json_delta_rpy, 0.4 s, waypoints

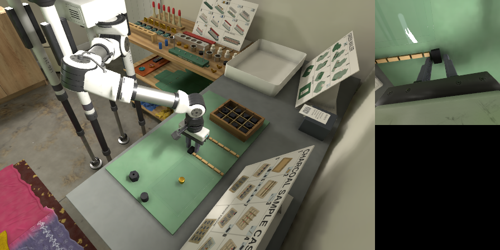R 717 -97 827, 0 0 -100, -100 4 0, 30. Base. Camera 995 -563 1526, -38 58 -72, 82 56 2

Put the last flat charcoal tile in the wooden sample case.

{"arm": {"position": {"x": 0.0, "y": 0.1, "z": 0.1}, "grip": 0.16}, "base": {"forward": -0.1, "left": 0.0, "turn_left": 0.0}}
